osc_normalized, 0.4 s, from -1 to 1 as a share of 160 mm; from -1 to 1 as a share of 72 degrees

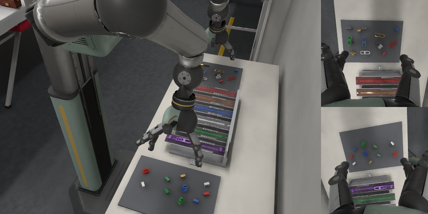R 393 -283 140, -3 -32 -95, -100 8 0, 125, tips 0 -72 145, 23 103 129, 0 70 147, -23 103 129. L 408 276 140, 1 35 -94, 100 -6 -1, 125, tips 0 72 145, 23 -100 131, 0 -70 147, -23 -100 131. Base. Camera 511 -760 761, -23 70 -67, 95 31 0

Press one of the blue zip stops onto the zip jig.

[-0.095, -0.011, -0.180, 0.120, -0.015, -0.158, -0.51, 0.000, 0.067, 0.003, 0.000, 0.000, 0.000, 0.000, -0.087, 0.002, 0.000, 0.000, 0.000, 0.156, 0.153, 0.008, -0.079, 0.022, -0.183, -0.51, 0.000, -0.067, 0.003, 0.000, 0.000, 0.000, 0.000, 0.086, 0.002, 0.000, 0.000, 0.000, 0.000, 0.000, 0.000]
